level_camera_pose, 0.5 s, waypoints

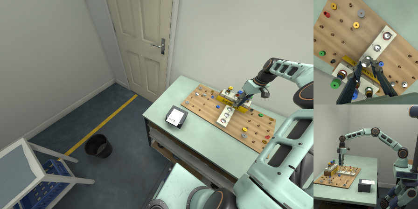R 558 553 450, -1 100 1, -98 -1 -19, 30. Base. Camera 672, 0 78 62, 100 0 0
R640638363499600501402499481030 B500500500

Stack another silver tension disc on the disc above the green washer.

R637639365499600501402499479027
